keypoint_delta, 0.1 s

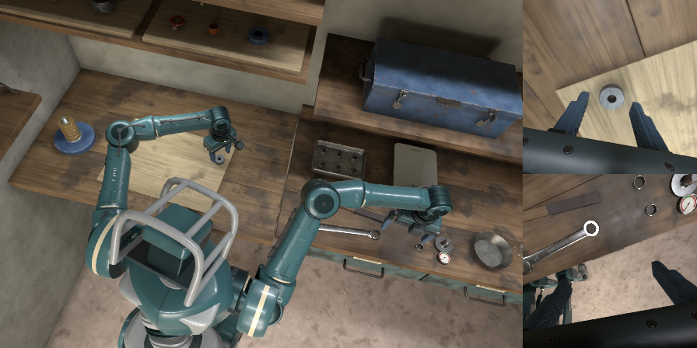R 510 1023 428, 0 100 0, 94 0 -34, 110. L -58 1158 768, -1 100 0, -76 -1 -65, 56. Base. Camera 2096, 7 86 51, 100 -8 0

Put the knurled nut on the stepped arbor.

L498506500500500499500500499
